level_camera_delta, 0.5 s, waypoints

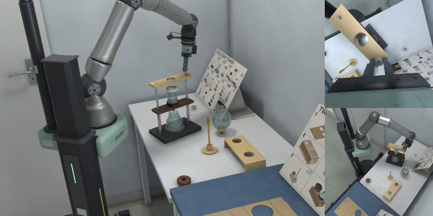R 54 633 1841, -16 99 2, 9 -1 100, 26. Base. Camera 954, -4 41 91, 100 9 0

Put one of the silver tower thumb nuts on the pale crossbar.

R500511500500500500487 B500500500
